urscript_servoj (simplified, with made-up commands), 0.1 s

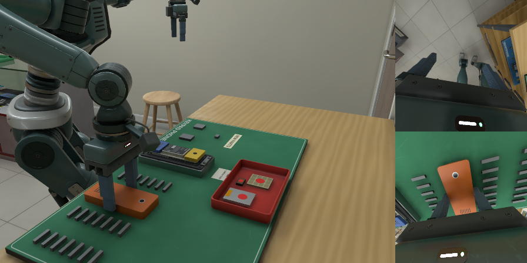R joints 72 133 -103 118 -91 61 -152, 107 -562 29, 0 0 -100, -70 -71 0, 55. L joints 93 52 -79 103 -85 102 -128, 453 242 196, 0 0 -100, 0 -100 0, 110. Torso joints 401. Base. Camera 65 -1098 383, 31 86 -40, 94 -33 1
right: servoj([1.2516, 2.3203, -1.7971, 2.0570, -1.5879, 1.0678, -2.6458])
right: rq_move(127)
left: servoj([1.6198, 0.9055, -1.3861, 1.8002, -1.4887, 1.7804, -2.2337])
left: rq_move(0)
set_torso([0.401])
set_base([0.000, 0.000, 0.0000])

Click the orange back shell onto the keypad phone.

right: servoj([1.2499, 2.3233, -1.7902, 2.0591, -1.5840, 1.0726, -2.6475])
right: rq_move(158)
set_base([0.000, 0.000, -0.0003])
